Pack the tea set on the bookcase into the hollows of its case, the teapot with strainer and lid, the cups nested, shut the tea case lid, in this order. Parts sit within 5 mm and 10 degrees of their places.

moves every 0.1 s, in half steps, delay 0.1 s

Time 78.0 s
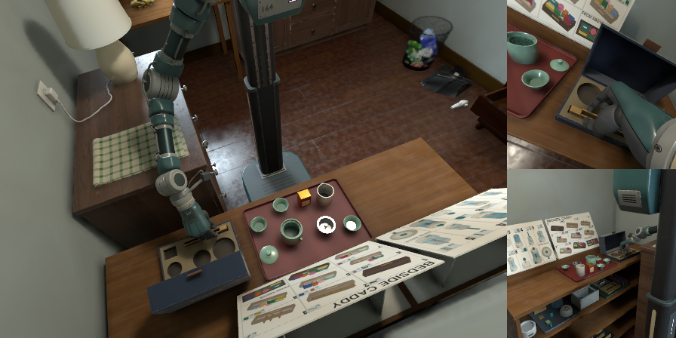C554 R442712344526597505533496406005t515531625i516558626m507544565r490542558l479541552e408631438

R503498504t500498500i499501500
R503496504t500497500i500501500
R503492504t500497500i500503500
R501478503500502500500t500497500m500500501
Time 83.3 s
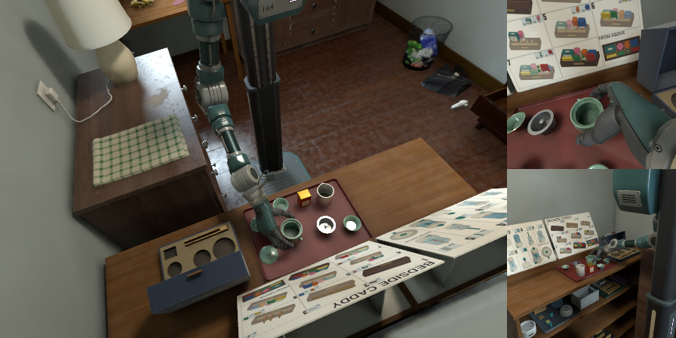C554 R505710341571569488484500401082t515498624i524595625m506595625r490540566l479539560e445650444

Rt500505500i500494500m500495500
Rt500501500i500494500m500495500
Rt500499500i500495500m500495500
Ri500499500m500495500
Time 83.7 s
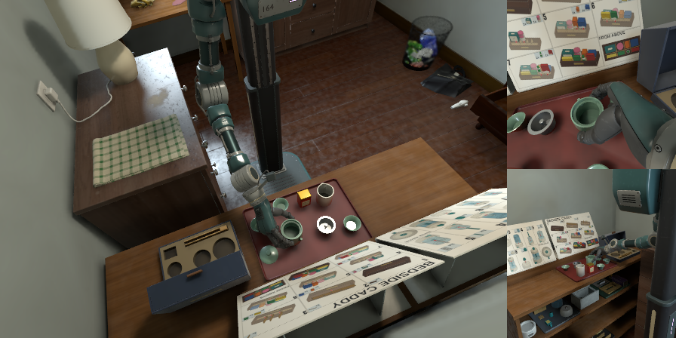C554 R505710341571569488484500401070t515503624i524588625m506588626r490540566l479539560e445650444

Rm500495500
Rt500502500i500499500m500500499
Rt500508500i500496500m500498499r500500499l500500499
Rt500514500i500493500m500496499r500500497l501500497
Rt501516500i500493500m500493499
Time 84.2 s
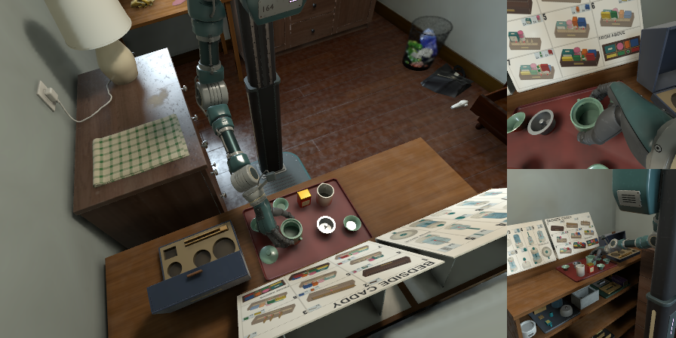C554 R505710341571569488484500401067t515504624i524586625m506586625r490540565l479539559e445650444

Ri499493500r500500497l501501497
Rt501516500i499491500m500491499r500500497l501500497
Rt501515500
Rr500500497l500500498
hold
R501496503t501516500r500501497l500500498
R501476503500502500500
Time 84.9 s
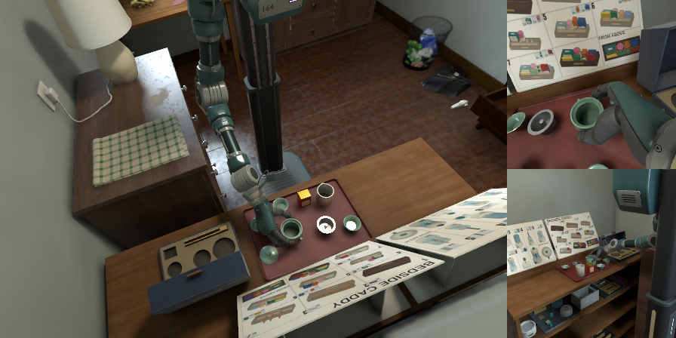C554 R505710341571569488484500401066t515504624i524585625m506585625r490540559l479540554e445650444

R499454502500506500500l500501498
R487438505500514500500e514506540
R469438509500524500500r499501499e508506548
R450454511498532499500e508504553
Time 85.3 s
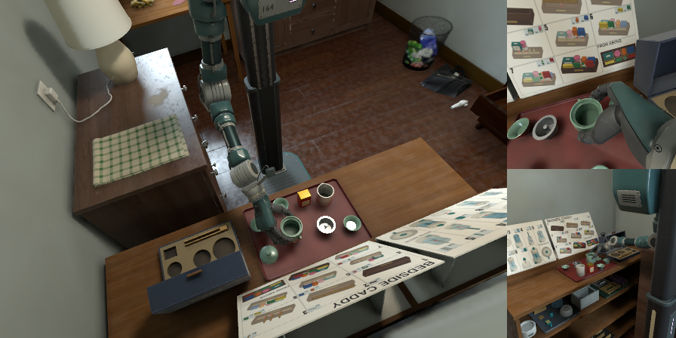C554 R503701342570569484477501403065t515504624i524585625m506584625r490541557l479540552e448651452

R440474513498536499500e517504553
R434490512500538500500r500501499l500501499e518502549
R434494512500538500500e525502544
R433496510500538500500e542502538
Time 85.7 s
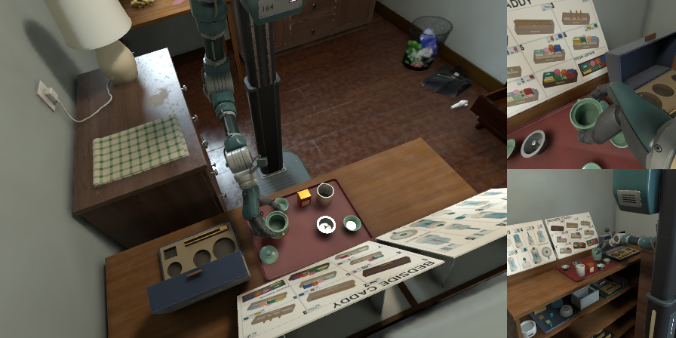C554 R490696343564569467454501411065t515504624i524585625m506584625r490542556l478541551e452652462

R435498506500538500500e551500532
R437500502500538500500e548500519
R439500497499538502500e540498509
R440498491499538502500e539500497
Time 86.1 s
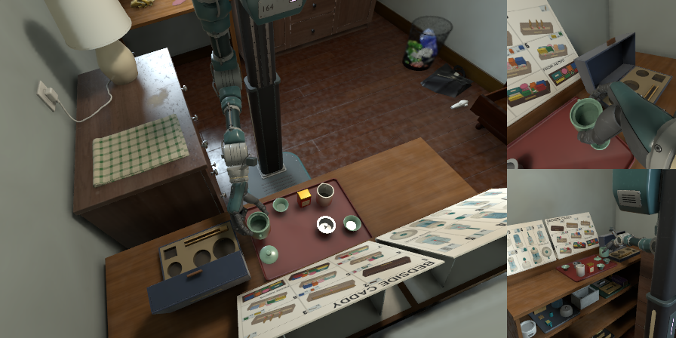C554 R476696343553569451432501427065t515504624i524585625m506584625r490542556l478542551e461651467

R443498485500538500500e539500488
R444498482500538500500e537500478
R446496478500538500500e532500471
R447500476500538500500e526500464
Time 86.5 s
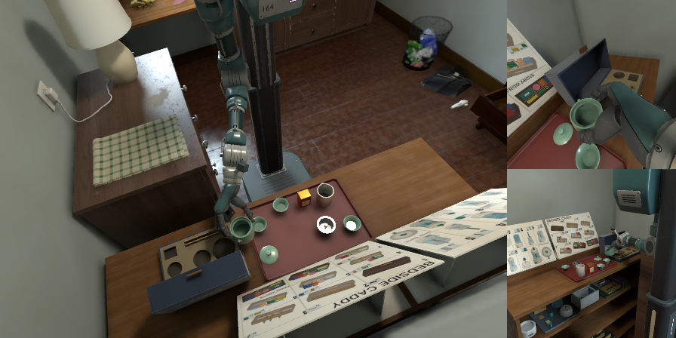C554 R464696339539570439415501447065t515504624i524585625m506584625r490542556l478542551e468651463

R450502475499538502500e520500459
R453508477499536502500e515498456
R461512479500534500500e509498458
R475520488498526499500e500498464
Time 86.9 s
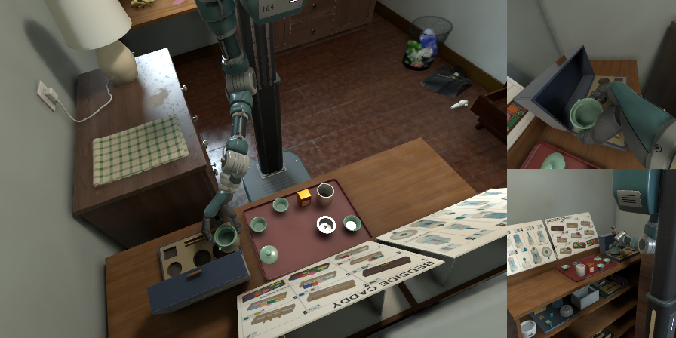C554 R454698334524570432405501468065t515504624i524585625m506584625r490542556l478542551e471651457

R487522494498518499500e493500474
R496516500500510500500e492500485
hold
hold
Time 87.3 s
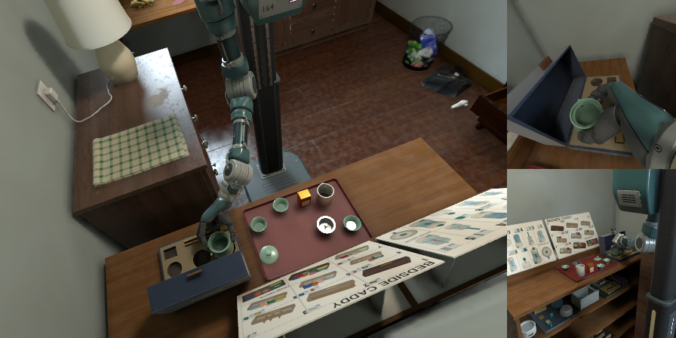C554 R450702332514570430402501482065t515504624i524585625m506584625r490542556l478542551e471651452

hold
R503500504499500502500
R503506504497500501500e491502500
R502510505496500503500e484502501
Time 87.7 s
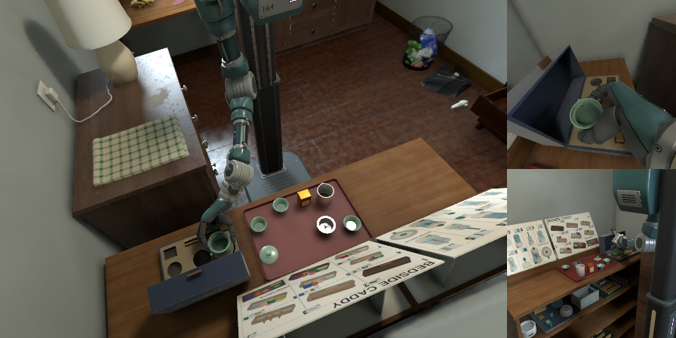C554 R450703332514569429402501482065t515504624i524585625m506584625r490542556l478542551e470651452

R502510505e480502499
R502510505497500501500e483500498
R503510504e484502497
R501510503e482502496
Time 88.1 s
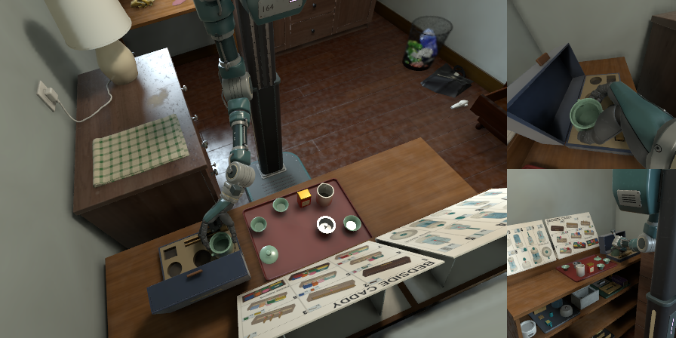C554 R450705332513568428402500482065t515504624i524585625m506584625r490542556l478542551e467652452

R501510503t502516500m500494500r500501500e481502493
R501510503e483500494
R501510503e483500494
R501510503e483500494
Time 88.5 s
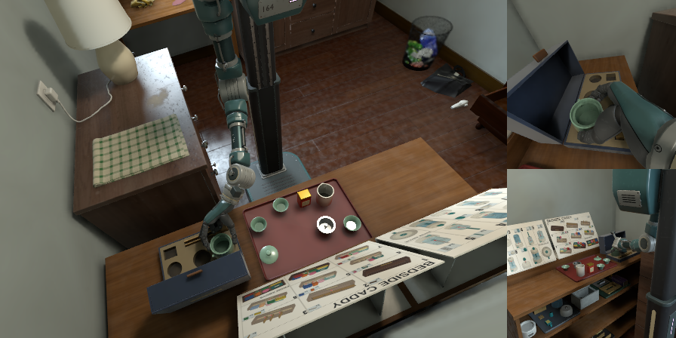C554 R450708332513568428402500482065t515504625i524585626m506585626r490543556l478542551e464652451

R502510501e482500491
R502510501e482500491
hold
R501498503
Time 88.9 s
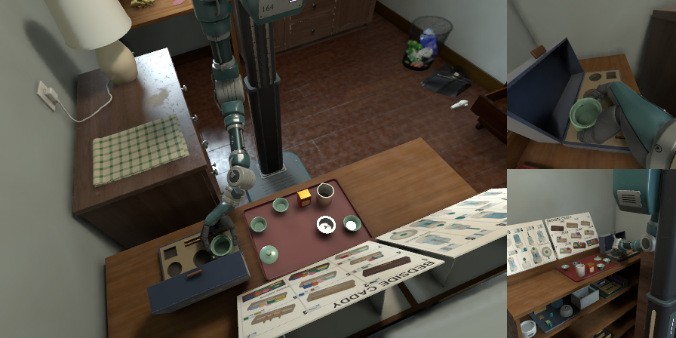C554 R450709332513568428402499482065t516504625i524585626m506584625r490543556l478542551e460652450

hold
R501498503
hold
hold
hold
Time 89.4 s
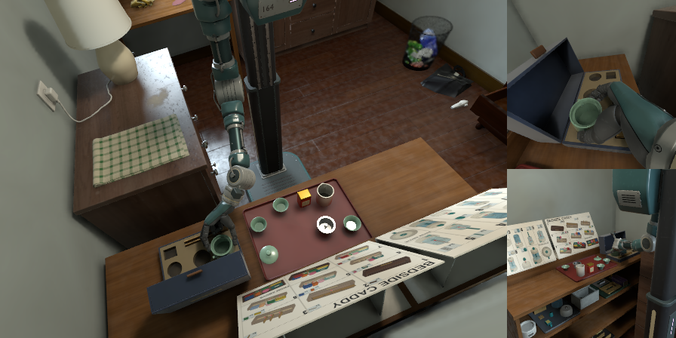C554 R450709332513568428402500482065t516504625i524585626m506585626r490543556l478542551e460652450

Rt500512500i499494500m500495500
R501496503t500504500i500498500m500498500
Rt500499500i500501500m500501500e485500499
R501496503t500499500i500501500m500501500
R501494503t500498500i500502500m500502500e478498496
R504492502t501498500i500503500m500503500e477498498
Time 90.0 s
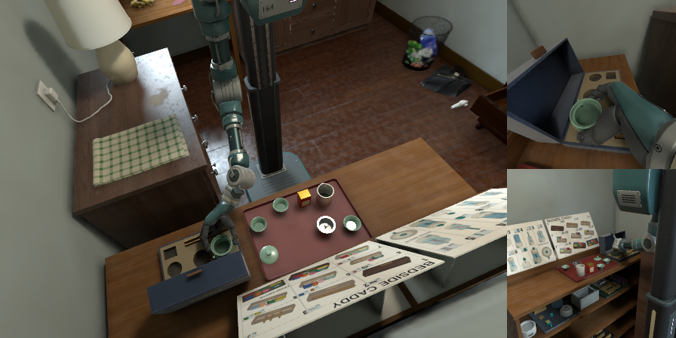C554 R450709332513568428402500482069t515502624i524587626m506586626r490543556l478542551e458652450

R502478501t501497500i500503500m500504500e470498499
R504466502500498500500t500499500i500504500m500505500r500499502l500499501e465498503
R512460503502492501500t499501500r500497503l500499503e458496504
R522468506504488502500i500502500r500498506l501498506e456496503
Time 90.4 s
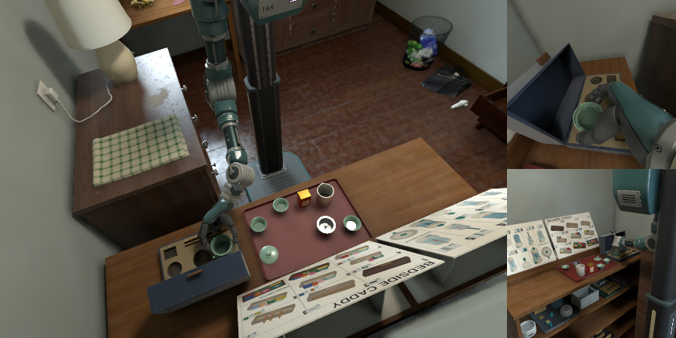C554 R451703332514569429402499480076t516500624i524591626m506591626r490542558l478541552e451651450

R517480506r500499504e470496501
R509494504i500501500r500500503
Rr500500502l500500502
Rr500500502
